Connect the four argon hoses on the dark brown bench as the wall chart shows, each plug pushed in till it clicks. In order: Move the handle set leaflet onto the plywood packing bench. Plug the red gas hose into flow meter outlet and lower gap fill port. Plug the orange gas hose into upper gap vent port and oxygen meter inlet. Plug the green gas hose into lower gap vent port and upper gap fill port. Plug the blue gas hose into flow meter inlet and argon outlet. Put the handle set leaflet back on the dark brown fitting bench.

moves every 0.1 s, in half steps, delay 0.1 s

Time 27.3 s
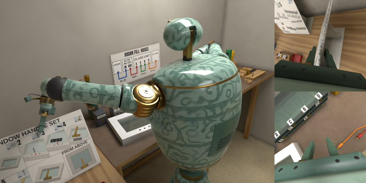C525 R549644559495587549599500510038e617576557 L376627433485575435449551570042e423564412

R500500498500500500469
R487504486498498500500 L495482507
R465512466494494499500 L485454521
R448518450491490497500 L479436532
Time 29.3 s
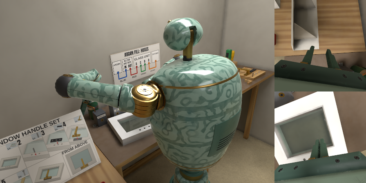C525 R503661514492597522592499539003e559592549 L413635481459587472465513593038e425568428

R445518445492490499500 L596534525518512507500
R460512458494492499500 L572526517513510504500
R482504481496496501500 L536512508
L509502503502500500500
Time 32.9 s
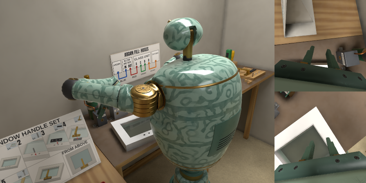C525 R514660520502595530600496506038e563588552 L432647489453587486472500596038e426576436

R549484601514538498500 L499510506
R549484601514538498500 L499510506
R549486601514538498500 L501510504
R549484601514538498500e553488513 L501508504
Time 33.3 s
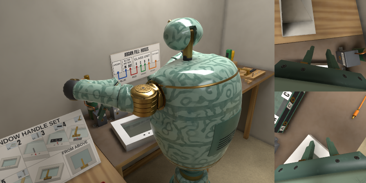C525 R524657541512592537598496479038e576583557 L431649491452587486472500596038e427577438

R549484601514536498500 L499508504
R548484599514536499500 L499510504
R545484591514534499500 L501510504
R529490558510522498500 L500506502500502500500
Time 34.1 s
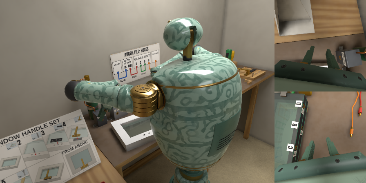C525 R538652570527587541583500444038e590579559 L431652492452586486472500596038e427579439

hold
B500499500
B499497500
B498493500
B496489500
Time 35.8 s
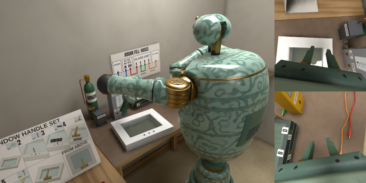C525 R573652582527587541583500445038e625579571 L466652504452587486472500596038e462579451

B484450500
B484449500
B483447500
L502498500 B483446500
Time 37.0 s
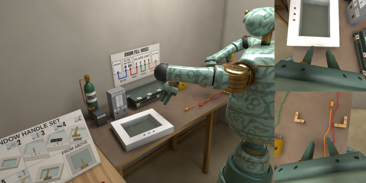C525 R640652604527587541583500445038e691579593 L533652526452586486472500596038e529579473

B483448500
B484449500
B485451500
B485454500
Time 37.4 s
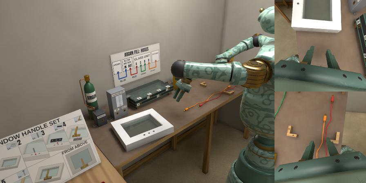C525 R662652611527587541583500445038e713579601 L555652533452586486472500596038e551579481

B486457500
B487459500
B488461500
B488464500
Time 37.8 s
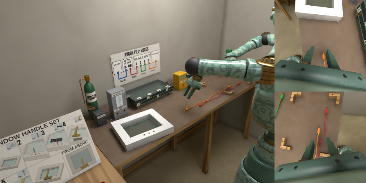C525 R680652618527587541583500445038e732579607 L573652540452586486472500596038e569579487

B490467500
B491471500
B492474500
B492477500
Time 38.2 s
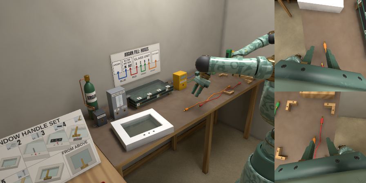C525 R694652622527587541583500445038e746579612 L588652544452586486472500596038e583579492

B494481500
B495485500
B497489500
B498493500
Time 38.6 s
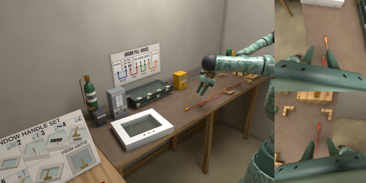C525 R703652625527587541583500445038e754579614 L596652547452586486472500596038e591579494

hold
hold
hold
R515514526500516500500 L509522517500486500500
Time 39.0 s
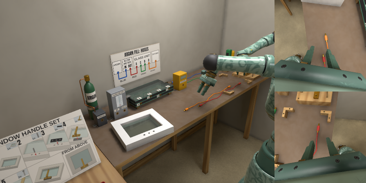C525 R704652626527587541583500445038e756579615 L597652548452586486472500596038e593579495

R532532551500532500500 L519546535500474500500e527524560
R538544564502538498500 L525558548500468500500e537532573
R535550559502536498500 L525554548500468500500
R529558550502530500500 L524554542502466500500
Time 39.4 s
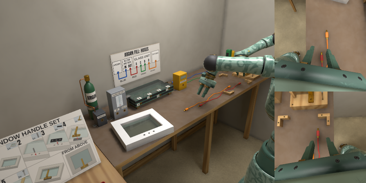C525 R709658634535587535572499431038e757583615 L600660554454586479458500591038e598583505

R526564540502522500500 L521552539502470500500
R516544523502512500500 L515534526502482500500
R506516509
R500498500500500502500 L500500498502498500500
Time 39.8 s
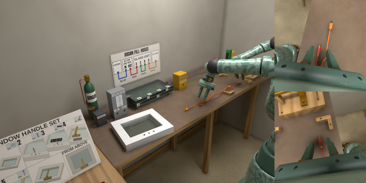C525 R714670643541586529559499419038e755591614 L604670562460586470441500581038e606592515

hold
hold
hold
hold
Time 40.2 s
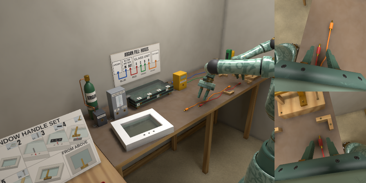C525 R714670643541587529559500419038e756591614 L604670562460587470440500580038e606592515

R498520498 L500524498500502500494
R496542501 L502548500498502500500
R496550501 L502556500
R494542503502498500500 L500548502500502500500
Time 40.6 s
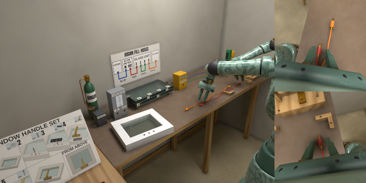C525 R714674643541587529559500419038e754594614 L604675562460587470441500580032e607596516

R498532500 L500536498
R500524498 L500526498
R500512498
L502504500
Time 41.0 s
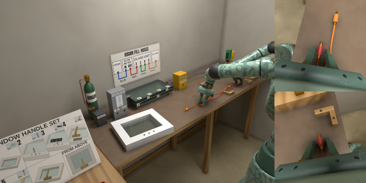C525 R713681644541586530560500420038e752599613 L604683562460586470441501581032e610601517

L502500500
R502498498500500500462 L500500500500500500468
L500498500
hold
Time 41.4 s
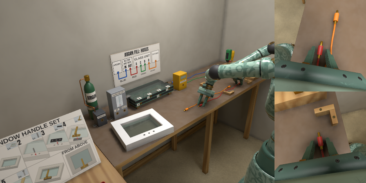C525 R713682643541586530560500420020e752599613 L604684562459586470441500581030e610601517

R500500500
hold
hold
R500468500 L500468500
R498436500498500502500 L502436498
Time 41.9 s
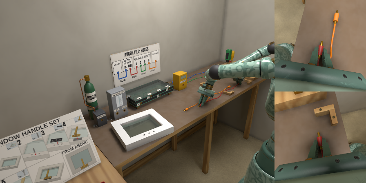C525 R713682643541586530560500420014e752599613 L604684562460586470441500581014e610601517

R495426497498494502500 L502424498502504500500
R490438492500486500500 L502436498500512500500e481462487
R481452483500476500500 L500452498500524500500
R472464479500470500500 L498464498500532500500
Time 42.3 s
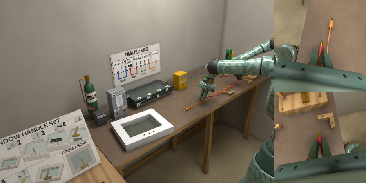C525 R712669643538587532564500423014e755590614 L605671562458587473445500583014e606592515

R469472475500466500500 L498470498500536500500
R467472475500464500500e502486502 L500470500498536500500
R467472475500462500500 L500470500500538500500
R467474475498462500500 L500472500500538500500
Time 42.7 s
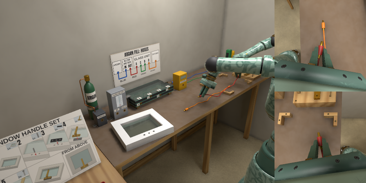C525 R705662638529587540580501440014e755586615 L604664562453587484467500594014e602586511

R467472473498462500500 L500472500500538500500
R466472472500462500500 L502472500500538500500
R466474472500462500500 L502470500500536500500
R466474472500462500500 L502472500500536500500
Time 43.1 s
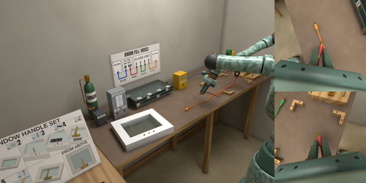C525 R699657633517587547594500465014e755582615 L604658562451587497494500600014e598581506

R467472473500464500500 L502472500500538502500
R467472473500464500500 L502472498500538502500
R466472472500462500500 L502470500500538500500
R466474470498462500500 L504470499498536500500
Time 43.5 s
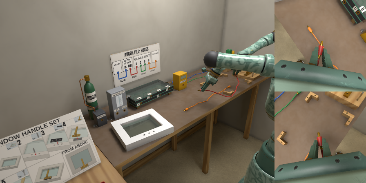C525 R691651627505587550600500491014e754578615 L605652562451587511522500598014e595576500

R466474470498462500500 L504472499498536500500
R466472472500462502500 L504472499500538500500
R466472472500462502500 L504472499500538500500
R466472470500462500500 L504470497500538500500
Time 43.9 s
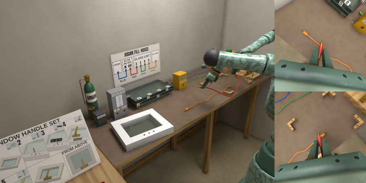C525 R684646621491587549598500519014e754574614 L605647562456587523547500588014e593572493

R468474469500462500500 L504472497500538500500
R468474469500464500500 L504472499500536500500
R468472469498464500500 L506472499500536500500
R468474471498466500500 L506472499500536500500
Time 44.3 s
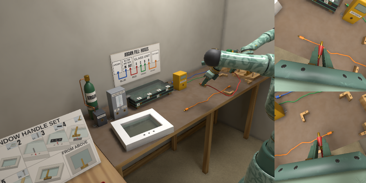C525 R677641615478587545590500544014e754571614 L606641562464587534569500572014e591569484

R480484481500478500500 L504482497500524500500
hold
R500498500500498500500
hold
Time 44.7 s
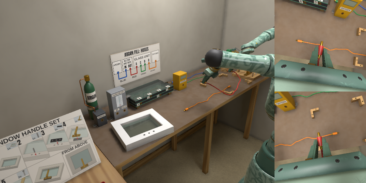C525 R673637611471587540581500559014e754569614 L607637562471587540581500559014e590568479

hold
hold
hold
B500501500
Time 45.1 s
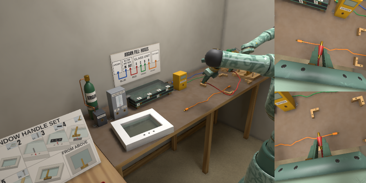C525 R673637611471587540581500559014e754569614 L607637562471587540581500559014e590568479

B502506500
B504513500
B507520500
B509527500
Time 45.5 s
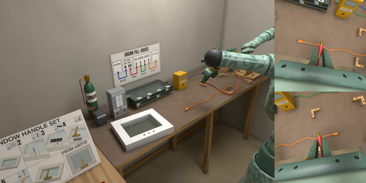C525 R671637610471587540581500559014e752569613 L605637561470587540581500559014e587568478

B511534500
B512541499
B514546499
B516551500
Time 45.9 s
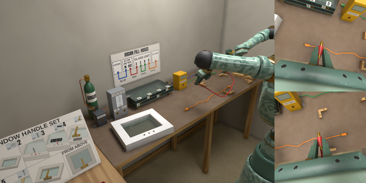C525 R658637606471587540581500559014e738569608 L591637557470587540581500559014e574568474

B518556500
B519561500
B520564499
B521567500
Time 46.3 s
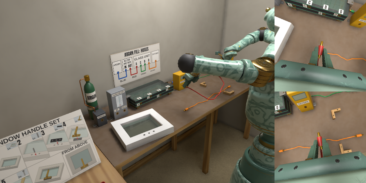C525 R635637598471587540581500559014e715569601 L568637549470587540581500559014e551568466

B522569500
B522571500
B523572499
B523572499
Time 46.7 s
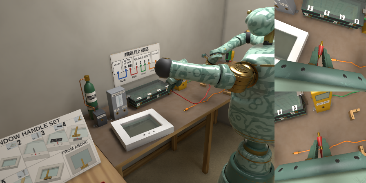C525 R606637588471587540581500559014e687569591 L540637539471587540581500559014e523568457

B523571499
R502500500 B522570500
B521567500
B520565500
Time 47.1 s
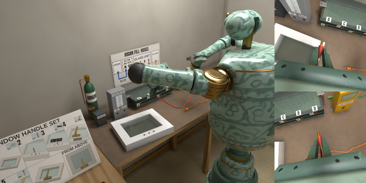C525 R577637579471587540581500559014e657569581 L510637530471587540581500559014e493568447

B519562499
B518558499
B517552500
B515548500
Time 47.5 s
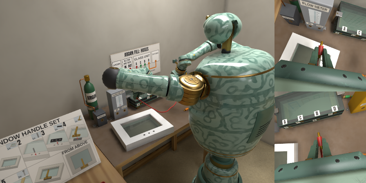C525 R551637570471587540581500558014e632569572 L484637521471587540581500559014e467568438

B513542500
B511536500
B510529500
B507522499
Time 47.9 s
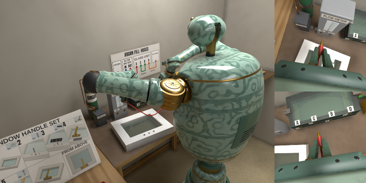C525 R533637564471587540581500558014e614569566 L466637515471587540581500559014e449568432

B505515500
B503509500
hold
L502498502
